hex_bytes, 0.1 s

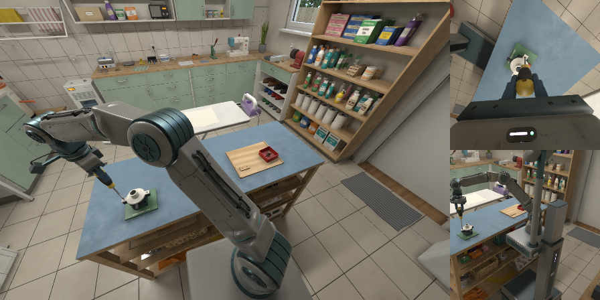R -452 457 331, 3 100 3, -87 1 50, 31. Base. Head -18 44. Camera 709, 0 70 72, 100 0 0

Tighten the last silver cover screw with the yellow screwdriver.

7FE8047FE7F97FC5CBCDB800800800800800
